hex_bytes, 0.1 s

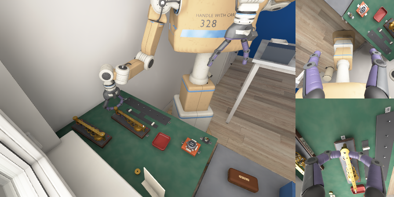R -201 552 577, 0 100 1, 81 -1 59, 17, tips 0 -17 130, 0 17 131. L 327 258 534, 0 100 0, -100 0 -5, 126, tips 0 75 146, 0 -74 147. Base. Camera 1448, -2 64 77, 100 2 0

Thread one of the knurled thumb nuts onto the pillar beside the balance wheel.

7FF80881D7F27F66DFCA98007F37FD80081E800800800800800800800000800800800800800800800800800
